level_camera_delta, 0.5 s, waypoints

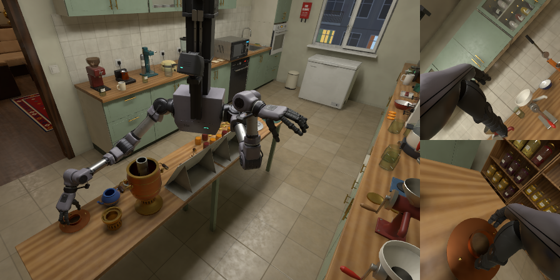R -717 1062 805, 0 100 0, -20 0 -98, 83, tips 15 -2 125, 25 96 125, 5 95 125, -11 40 66, -27 38 60. L 303 433 695, 61 69 -38, -42 69 58, 96, tips 15 12 123, 26 -105 124, 5 -106 125, -16 -106 122, -40 -102 103. Base. Camera 1117, 2 55 83, 100 -4 0

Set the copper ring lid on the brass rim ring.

R500524500500500500501t500500500i500499500m500499500r500499500l500500499 L500500500
